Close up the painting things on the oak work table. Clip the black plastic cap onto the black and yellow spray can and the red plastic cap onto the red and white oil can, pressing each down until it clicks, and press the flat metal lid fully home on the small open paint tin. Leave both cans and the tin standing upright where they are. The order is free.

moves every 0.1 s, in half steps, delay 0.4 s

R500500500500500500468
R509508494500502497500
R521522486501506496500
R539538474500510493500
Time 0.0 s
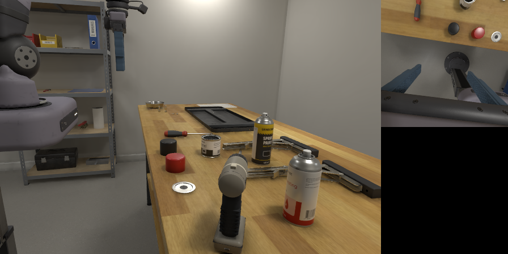C514 R440504469500600501523500403128e408423400

R557554463500512490500
R565564456501514488500
R566566455503514490500
R565564456503512490500
R565566456500512490500
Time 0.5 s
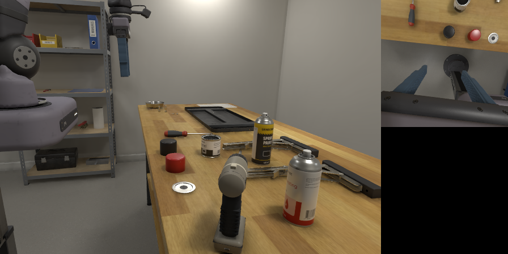C514 R447510465504600501518500402096e409422399

R564566458500512490500
R564566458500512490500
R564568458498512489500
R564568458500512487500
R561570458501512488500
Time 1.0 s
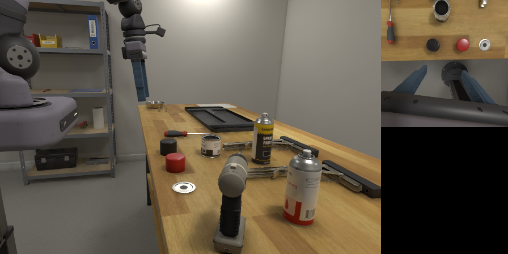C514 R466530452514599501504500400096e413423400

R560570460500512490500
R556570462498512489500
R552568467498510489500
R538558476499508492500
R522542487499506494500
